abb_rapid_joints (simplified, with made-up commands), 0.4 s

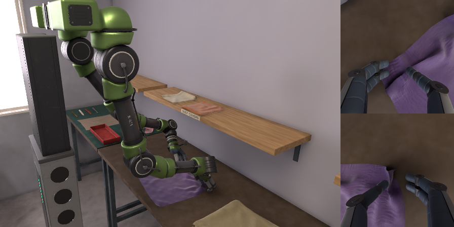R joints 5 4 73 53 -71 56, 560 -155 805, 42 13 -90, 10 -99 -10, 36, tips 0 -27 145, 12 26 146, -12 26 147. L joints 0 25 44 45 -90 23, 591 91 803, 29 -37 -88, -75 -67 3, 35, tips 0 27 145, 12 -26 147, -12 -24 146. Torso joints 738. Base. Camera -248 -1029 1607, 52 79 -33, 83 -55 0
T_ROB_R: MoveAbsJ [5.0,4.3,73.3,53.3,-71.0,55.5], v10, fine, tool0;
T_ROB_R: g_MoveTo 36.2;
T_ROB_R: Set_thumb [0.0,-27.3,145.4];
T_ROB_R: Set_index [11.5,26.1,146.4];
T_ROB_R: Set_middle [-11.5,26.0,146.7];
T_ROB_L: MoveAbsJ [0.1,24.7,44.3,45.4,-90.3,22.9], v10, fine, tool0;
T_ROB_L: g_MoveTo 35.4;
T_ROB_L: Set_thumb [0.0,27.4,145.2];
T_ROB_L: Set_index [11.5,-26.0,146.6];
T_ROB_L: Set_middle [-11.5,-24.1,145.9];
Set_torso [738.3];
Set_base [0.0,0.0,0.0];

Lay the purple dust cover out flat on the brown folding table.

T_ROB_R: MoveAbsJ [6.3,3.9,74.7,52.8,-72.2,55.3], v30, fine, tool0;
T_ROB_R: g_MoveTo 37.3;
T_ROB_R: Set_thumb [0.0,-28.2,145.2];
T_ROB_R: Set_index [11.5,26.5,146.0];
T_ROB_R: Set_middle [-11.5,26.1,146.9];
T_ROB_L: MoveAbsJ [0.0,30.1,35.8,45.5,-87.4,20.7], v100, fine, tool0;
T_ROB_L: g_MoveTo 37.6;
T_ROB_L: Set_thumb [0.0,27.5,145.1];
T_ROB_L: Set_index [11.5,-26.3,146.5];
T_ROB_L: Set_middle [-11.5,-28.2,147.4];
